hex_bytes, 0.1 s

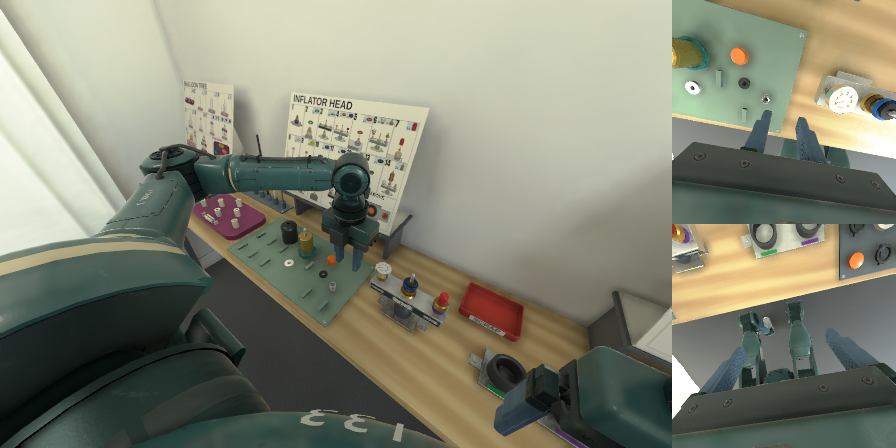R 209 275 22, 0 100 0, 79 0 -61, 110. L 27 370 356, 1 100 0, 79 -1 -62, 35. Base. Camera 490, 0 60 80, 100 0 0

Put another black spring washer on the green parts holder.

8008008008008008000008508FE782800800800AE8800800800
